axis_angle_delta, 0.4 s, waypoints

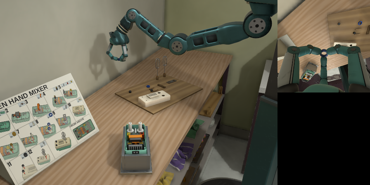R 580 383 250, 1 3 -100, -51 -86 -4, 18, tips 0 -17 136, 15 9 136, -15 9 136. Base. Camera -552 998 702, 75 -49 -45, -55 -84 -1

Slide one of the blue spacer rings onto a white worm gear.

position: -14.8 3.4 -1.5; rotation: -0.03 0.01 1.00 17.1; gripper: 0.4; thumb: 0.0 0.2 -0.1; index: -0.3 -0.4 -0.2; middle: 0.3 -0.3 -0.2
